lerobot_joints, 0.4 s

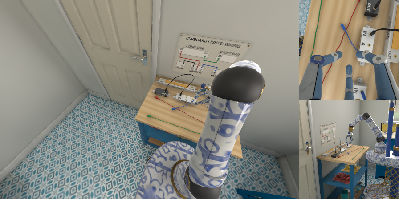R joints -23 29 -45 102 46 76 -21, 494 22 121, -3 44 -90, 94 -29 -18, 40, tips 0 -28 146, 24 14 147, -24 14 146. Torso joints 494. Base. Camera 9 179 660, 55 22 -80, 37 -93 0
{"j1.pos": -23.4, "j2.pos": 29.4, "j3.pos": -45.4, "j4.pos": 101.8, "j5.pos": 45.8, "j6.pos": 76.0, "j7.pos": -20.5, "grip.pos": 28, "thumb_x.pos": 0.0, "thumb_y.pos": -28.1, "thumb_z.pos": 146.5, "index_x.pos": 24.3, "index_y.pos": 14.0, "index_z.pos": 146.6, "middle_x.pos": -23.9, "middle_y.pos": 14.2, "middle_z.pos": 146.3, "t1.pos": 494.1, "forward.pos": 0.0, "left.pos": 0.0, "turn_left.pos": 0.0}

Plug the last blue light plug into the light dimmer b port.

{"j1.pos": -23.4, "j2.pos": 41.6, "j3.pos": -43.4, "j4.pos": 90.6, "j5.pos": 48.9, "j6.pos": 92.9, "j7.pos": 3.1, "grip.pos": 28, "thumb_x.pos": 0.0, "thumb_y.pos": -27.6, "thumb_z.pos": 146.4, "index_x.pos": 24.1, "index_y.pos": 14.0, "index_z.pos": 146.4, "middle_x.pos": -24.0, "middle_y.pos": 14.2, "middle_z.pos": 146.2, "t1.pos": 495.1, "forward.pos": 0.0, "left.pos": 0.0, "turn_left.pos": 0.0}
